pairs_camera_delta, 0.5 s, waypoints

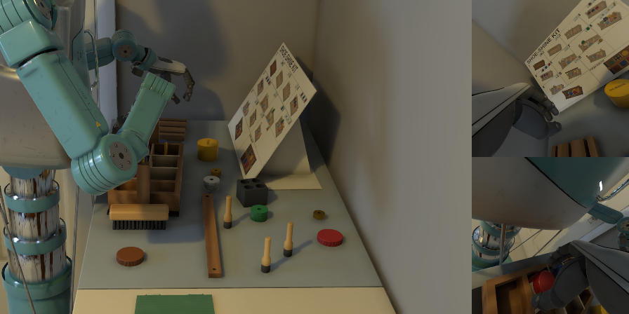R -255 3 1661, -5 91 42, -59 -36 72, 65, tips 15 6 124, 23 85 126, 7 86 125. L -153 -168 1982, 22 83 50, -90 37 -22, 12, tips 15 -33 125, 24 -61 126, 6 -60 125. Base. Camera 800, 5 -91 -41

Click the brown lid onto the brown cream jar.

R: position x=-31 y=+59 z=-124 rotation rx=+0.6 ry=-12.0 rz=-5.2 grip=-3 thumb thumb_x=+0 thumb_y=+3 thumb_z=+0 index index_x=+0 index_y=+0 index_z=+0 middle middle_x=+0 middle_y=-1 middle_z=+0 | L: position x=+0 y=+0 z=+0 grip=+1 thumb thumb_x=-1 thumb_y=+0 thumb_z=+0 index index_x=+0 index_y=+0 index_z=+0 middle middle_x=+0 middle_y=+0 middle_z=+0 | base forward=+0 left=+0 turn_left=+0.0
